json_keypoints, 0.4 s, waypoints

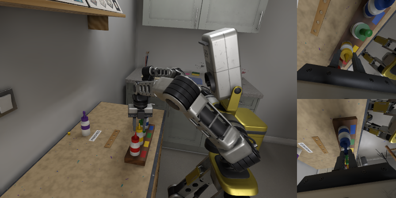R 382 -174 1044, 0 47 -88, -100 0 0, 12. L 404 -26 1010, 1 0 -100, -98 -17 -1, 34. Base. Camera 362 685 1481, 1 -91 -40, -100 -4 6
{"right": {"points": [381.6, -230.2, 1149.8, 398.0, -174.3, 1043.7, 366.2, -174.3, 1043.6]}, "left": {"points": [403.3, -25.8, 1129.7, 377.5, -30.8, 1009.5, 431.0, -21.4, 1009.9]}, "base": [0.0, 0.0, 0.000]}

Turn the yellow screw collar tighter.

{"right": {"points": [381.6, -230.5, 1128.4, 392.0, -175.0, 1022.0, 371.6, -175.0, 1022.0]}, "left": {"points": [404.2, -25.7, 1127.2, 379.5, -27.5, 1007.2, 428.7, -24.4, 1007.2]}}
